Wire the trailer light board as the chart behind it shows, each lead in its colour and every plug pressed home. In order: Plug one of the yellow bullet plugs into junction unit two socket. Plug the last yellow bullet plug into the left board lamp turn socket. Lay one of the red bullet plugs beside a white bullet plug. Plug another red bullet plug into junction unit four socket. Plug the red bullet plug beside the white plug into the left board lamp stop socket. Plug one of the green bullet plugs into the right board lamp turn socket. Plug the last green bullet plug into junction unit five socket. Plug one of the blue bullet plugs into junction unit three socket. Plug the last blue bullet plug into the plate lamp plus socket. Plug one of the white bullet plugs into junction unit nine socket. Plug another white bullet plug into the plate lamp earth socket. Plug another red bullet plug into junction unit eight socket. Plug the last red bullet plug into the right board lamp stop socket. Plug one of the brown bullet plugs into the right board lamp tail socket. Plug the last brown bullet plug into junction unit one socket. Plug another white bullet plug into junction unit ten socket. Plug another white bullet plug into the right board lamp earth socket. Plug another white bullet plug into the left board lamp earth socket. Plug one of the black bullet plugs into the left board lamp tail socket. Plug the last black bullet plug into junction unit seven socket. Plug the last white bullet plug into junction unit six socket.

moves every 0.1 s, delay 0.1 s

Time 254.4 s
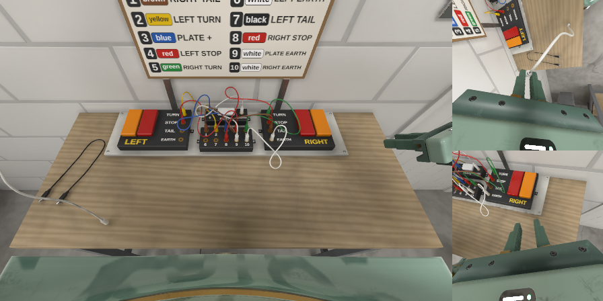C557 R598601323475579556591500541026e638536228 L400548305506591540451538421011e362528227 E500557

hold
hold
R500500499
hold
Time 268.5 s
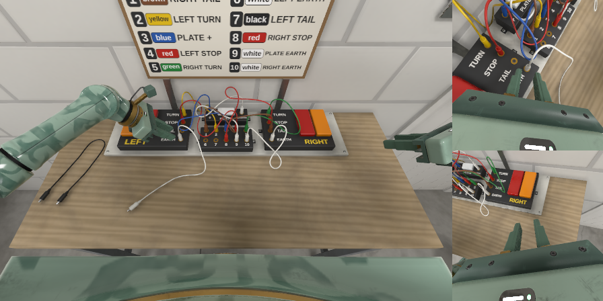C557 R598601323475579556591500541026e638537228 L456630350555582519534499406026e389579277 E500557

L467477485489494510500
L468487484488493512500
L469492483487493512500
L470497483487493512500
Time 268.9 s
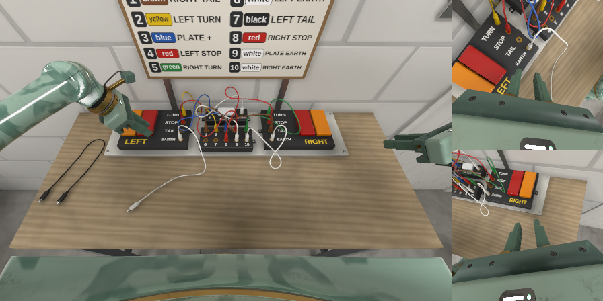C557 R598601323475579556591500541026e638537228 L441620344540591511543492410026e381569276 E500557

L471501484488493512500
L473503485487493512500
L473504485487493513500
L474505485488493513500
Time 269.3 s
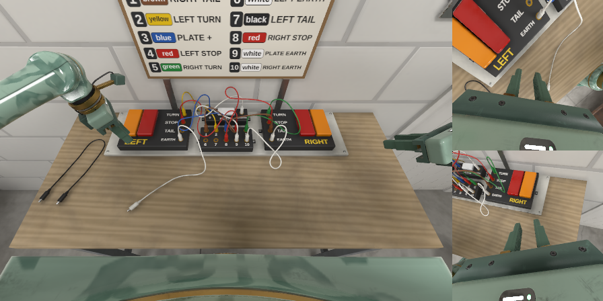C557 R598601323475579556591500541026e638537228 L427620336521598494556483419026e378562277 E500557

L475505484488493512500
L476505485487493512500
L476504486487493512500
L476504485488493512500
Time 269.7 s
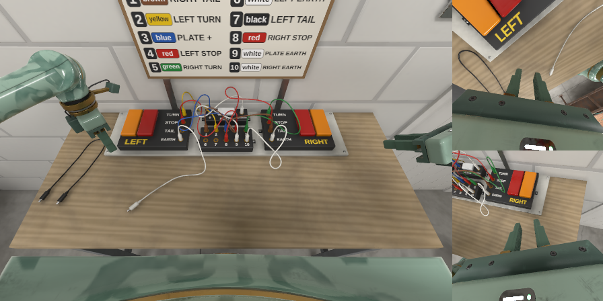C557 R598601323475579556591500541026e638537228 L416622329504597477568481429026e379559279 E500557

L476504485488493512500
L476504485488493513500
L477504485488493512500
L476504484488493512500
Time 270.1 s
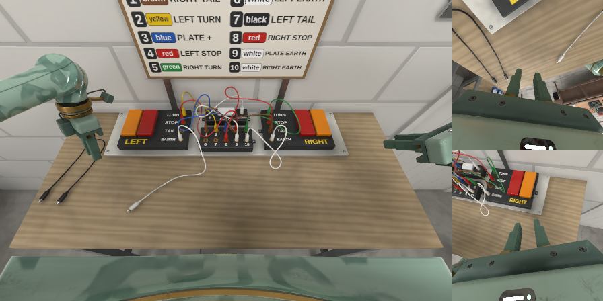C557 R598601323475579556591500541026e638537228 L406624323490591460579483441026e380557282 E500557

L475504484488493512500
L475504484488493512500
L475505484488493512500
L473508483488493512500
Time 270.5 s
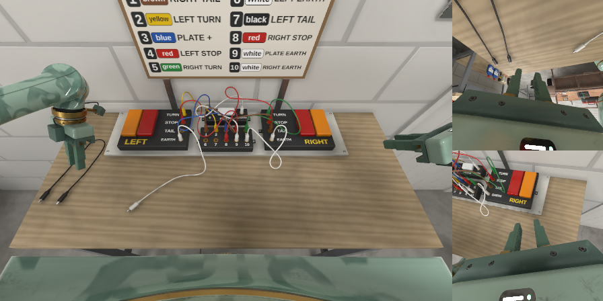C557 R598601323475579556591500541026e638537228 L394626316480579442587488453026e382557284 E500557

L473511483488494512500
L473517483489494512500
L476522484490494511500
L483521489493496507500
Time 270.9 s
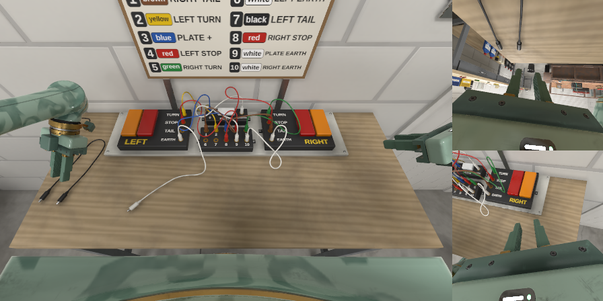C557 R598601323475579556591500541026e638537228 L382632308473563427593497464026e387562287 E500557

L492518494497498503500
L497511498499500501500
L499505499
hold
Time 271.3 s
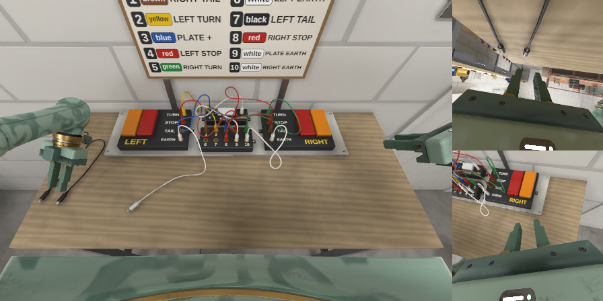C557 R598601323475579556591500541026e638537228 L379639306473557423594500467026e391567288 E500557

L500500500
hold
hold
L494509496500501500500
L489519493500503500500
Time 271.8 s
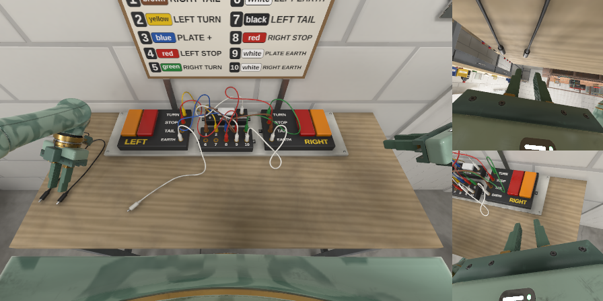C557 R598601323475579556591500541026e638537228 L378640306472557423594500466026e391568288 E500557

L491523494500503500500
L494521497
L498516499
L499511499
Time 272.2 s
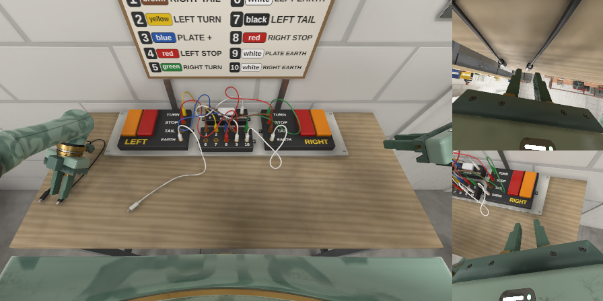C557 R598601323475579556591500541026e638537228 L375648304470557423593499463026e395573288 E500557

L500506500
hold
L500503500
hold
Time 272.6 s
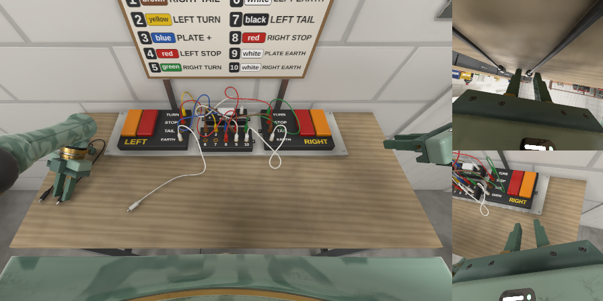C557 R598601323475579556591500541026e638537228 L375651304470557423593500463025e398576289 E500557

L500503500501501499475
L500502500
L501501499
L501501499
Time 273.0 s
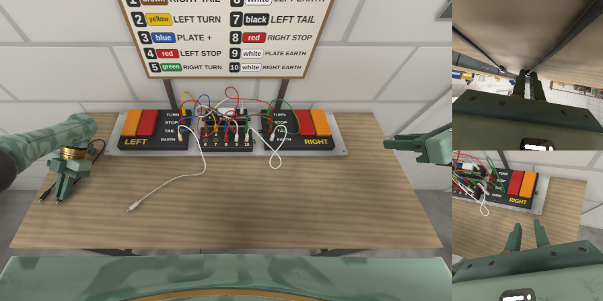C557 R598601323475579556591500541026e638537228 L375651304469557424593500462011e397575288 E500557

hold
hold
hold
hold
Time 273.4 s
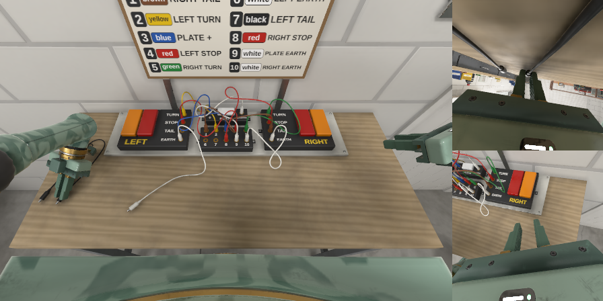C557 R598601323475579556591500541026e638537228 L375651304469557424593500462011e397575288 E500557

L503487500
L506473500501500498500
L511463501504503494500
L519459502506507490500
